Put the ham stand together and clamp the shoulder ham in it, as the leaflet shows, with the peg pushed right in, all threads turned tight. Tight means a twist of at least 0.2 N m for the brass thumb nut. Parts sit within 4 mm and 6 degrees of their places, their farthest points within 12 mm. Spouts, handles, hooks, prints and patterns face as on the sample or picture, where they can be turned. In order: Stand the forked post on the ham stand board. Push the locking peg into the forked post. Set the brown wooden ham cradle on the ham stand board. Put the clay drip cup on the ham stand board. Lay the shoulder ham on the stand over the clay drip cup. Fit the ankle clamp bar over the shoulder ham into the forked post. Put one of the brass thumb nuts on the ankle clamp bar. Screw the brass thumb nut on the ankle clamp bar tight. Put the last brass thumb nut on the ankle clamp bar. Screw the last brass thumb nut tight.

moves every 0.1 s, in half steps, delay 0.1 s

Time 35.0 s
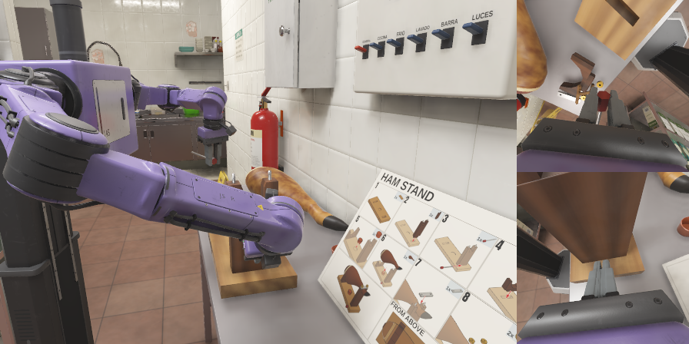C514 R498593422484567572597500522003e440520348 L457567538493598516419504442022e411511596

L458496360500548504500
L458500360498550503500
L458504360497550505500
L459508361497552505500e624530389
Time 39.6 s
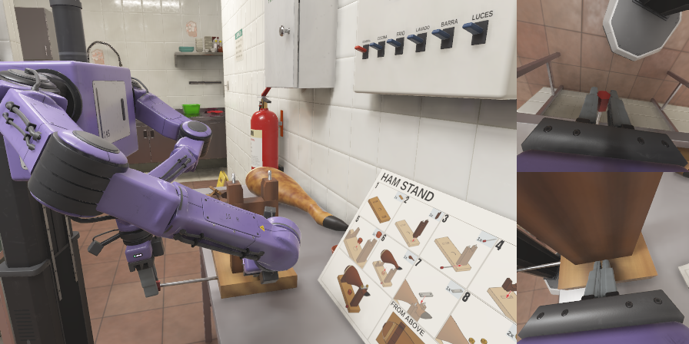C514 R497605428482567572597500523003e444525352 L437614422513599503478500598022e451539499

R498526499
hold
hold
hold
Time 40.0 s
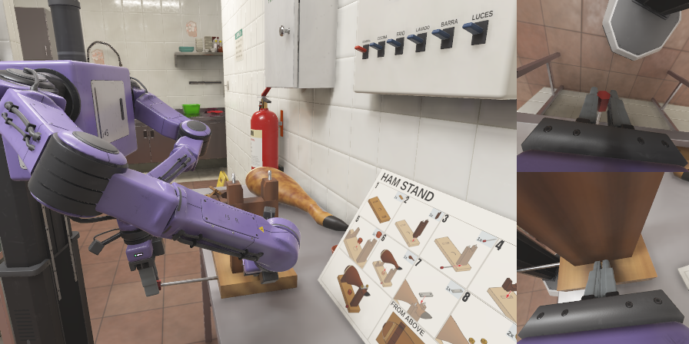C514 R497605428483566573597500523003e444526353 L437614423513599503478500598022e451538499

hold
R497526498 L512500500
R495526497 L516500501
L524500503
R494526494 L530500505
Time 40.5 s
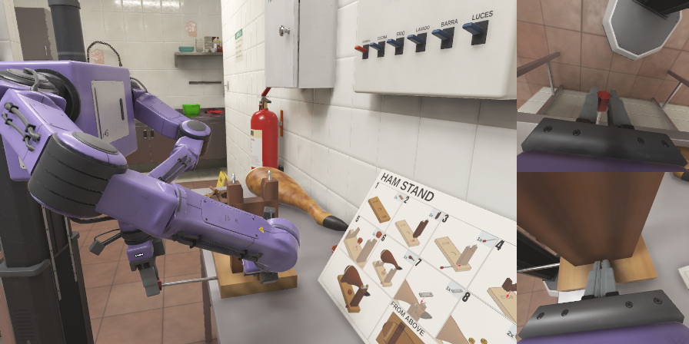C514 R497605428483566573597500523003e444526353 L438614423513599503478500598022e451538499

R494526494 L536500506
L538500507
R495526497 L533500507
L527500505
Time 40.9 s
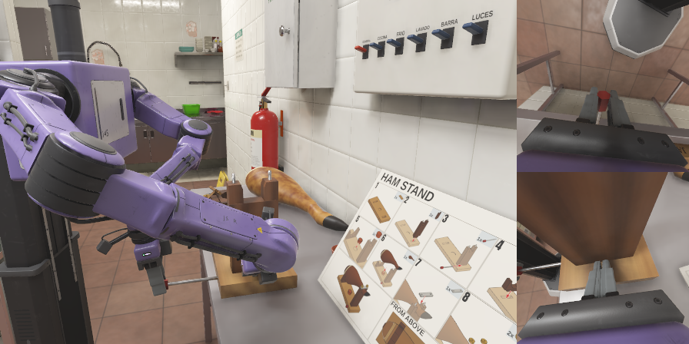C514 R496605428483566573597499523003e443526352 L442614424513599503478500598022e452538501

L520500503
hold
hold
hold
